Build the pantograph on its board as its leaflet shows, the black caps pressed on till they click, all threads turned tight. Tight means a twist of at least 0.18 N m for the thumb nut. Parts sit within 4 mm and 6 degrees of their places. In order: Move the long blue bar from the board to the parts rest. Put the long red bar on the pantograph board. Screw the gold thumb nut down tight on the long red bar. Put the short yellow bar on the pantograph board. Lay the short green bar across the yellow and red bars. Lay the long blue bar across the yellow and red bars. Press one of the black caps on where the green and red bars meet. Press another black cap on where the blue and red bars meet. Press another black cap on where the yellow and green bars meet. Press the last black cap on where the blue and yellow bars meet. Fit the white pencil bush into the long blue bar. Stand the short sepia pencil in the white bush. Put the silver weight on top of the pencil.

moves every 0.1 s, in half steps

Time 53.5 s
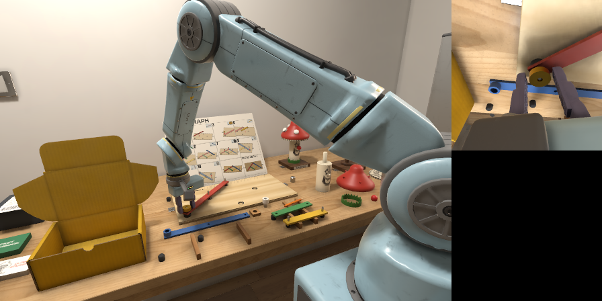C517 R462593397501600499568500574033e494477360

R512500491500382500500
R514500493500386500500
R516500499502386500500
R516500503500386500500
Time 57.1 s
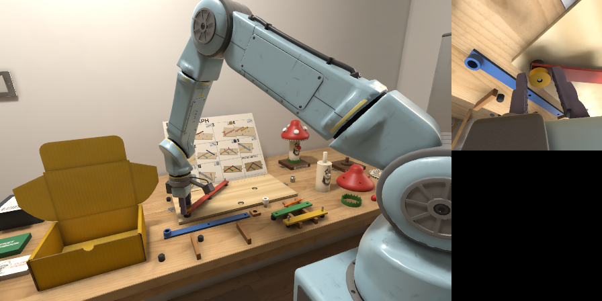C517 R464593396501600500508500600033e499475365

R516500501500386500500
R514500503500384500500
R512500511500384500500
R507500514500402500490
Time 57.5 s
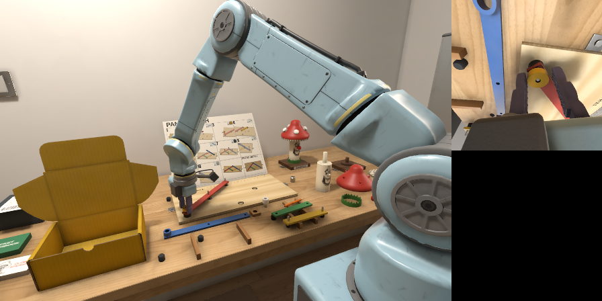C517 R467593397500600500429501570033e508475373

R500500506500484500500
R492500498500568500500
R488500495500612500492
R486500497500620500500
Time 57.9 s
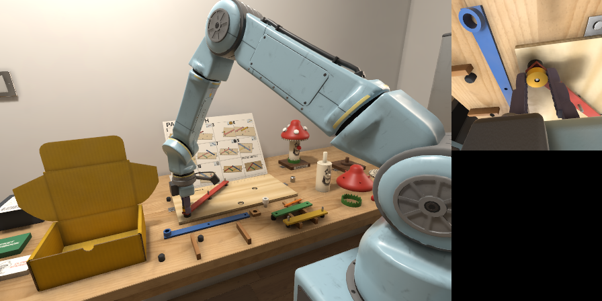C517 R465593397501600499469501595026e505475371

R486500499500622500500
R486500501500620500504
R488500505500620500500
R490500508500618500500
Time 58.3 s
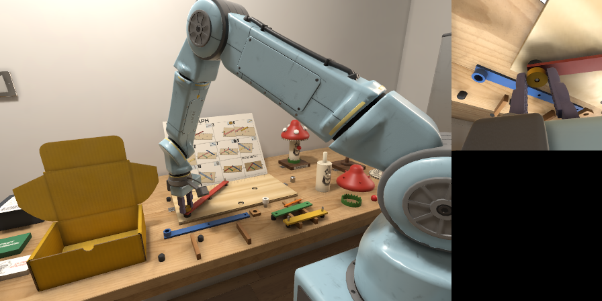C517 R463593397500600499556501583026e497476364

R492500510500616500500
R494500510500614500500
R495500512500616500500
R497500512500616500500
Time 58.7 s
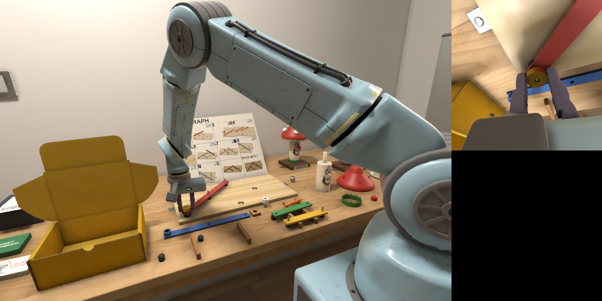C517 R461593400500600500600500509026e490479356

R501500512498616500500
R502500508498600500510
R496500500500518500507
R492500492500428498500
